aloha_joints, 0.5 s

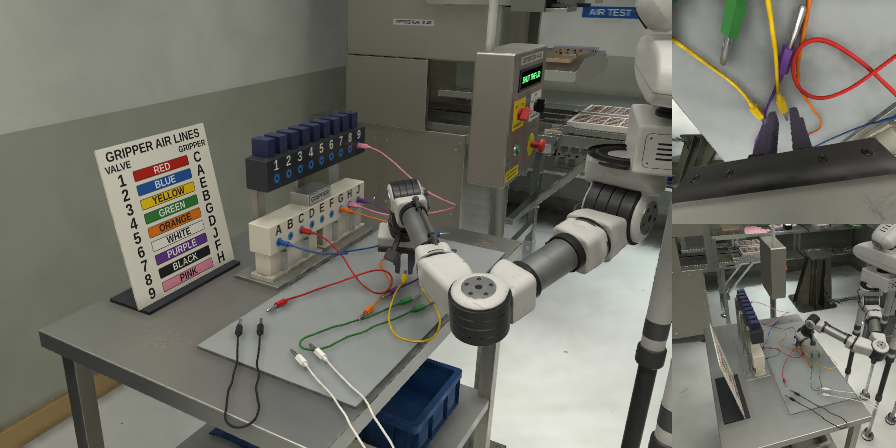R joints -61 75 86 125 -88 -77 18, 653 -103 46, 8 -43 -90, 98 17 1, 17. Torso joints 688. Base. Camera 346 1189 652, 32 -88 -35, -94 -34 0
[-1.067, 1.310, 1.493, 2.181, -1.527, -1.352, 0.314, 0.15, 0.688, 0.000, 0.000, 0.000]

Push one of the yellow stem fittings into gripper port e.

[-1.082, 1.288, 1.544, 2.183, -1.477, -1.323, 0.328, 0.15, 0.690, 0.000, 0.000, 0.000]
